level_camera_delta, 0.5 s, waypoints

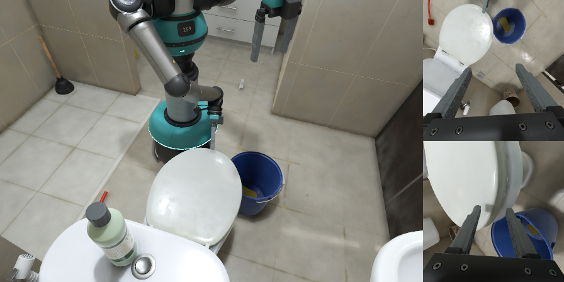R 42 882 722, -3 71 -70, 3 70 71, 46. L 159 335 580, 0 100 0, 88 0 47, 80. Camera 1314, 3 76 65, 100 -4 0

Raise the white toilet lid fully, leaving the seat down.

R494500488499500500500
